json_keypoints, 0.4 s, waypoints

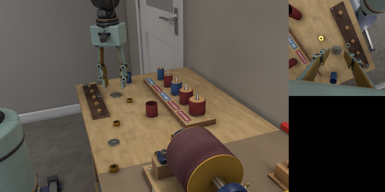R 207 -503 862, 0 0 -100, 57 82 0, 67. Base. Camera -930 -314 1300, 88 -24 -41, -29 -95 -6
{"arm": {"points": [207.2, -503.9, 982.2, 181.8, -539.0, 862.1, 231.9, -467.7, 862.3]}, "base": [0.0, 0.0, 0.000]}

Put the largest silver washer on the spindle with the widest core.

{"arm": {"points": [207.5, -504.1, 943.5, 182.2, -539.5, 823.5, 232.3, -468.2, 823.6]}, "base": [-0.2, 0.0, 0.000]}
